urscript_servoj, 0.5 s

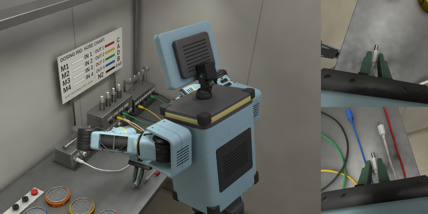R joints 99 44 -112 117 60 -97 155, 404 -294 47, 12 -49 -86, -97 -23 0, 15. L joints 98 32 -118 133 -98 95 37, 227 217 41, -19 46 -87, 92 39 0, 15. Torso joints 488. Base. Camera -715 1054 1218, 60 -62 -51, -70 -71 4
servoj([1.7259, 0.7616, -1.9500, 2.0366, 1.0558, -1.6909, 2.7079]) # right
rq_move(220) # right
servoj([1.7073, 0.5556, -2.0529, 2.3127, -1.7143, 1.6664, 0.6478]) # left
rq_move(220) # left
set_torso([0.488])
set_base([0.000, 0.000, 0.0000])

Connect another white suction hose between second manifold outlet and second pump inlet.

servoj([1.7450, 0.7543, -1.9454, 2.0430, 1.0505, -1.6905, 2.6562]) # right
rq_move(255) # right
servoj([1.7315, 0.5515, -2.0470, 2.3119, -1.7103, 1.6836, 0.5878]) # left
rq_move(255) # left
set_base([0.000, 0.000, -0.0001])
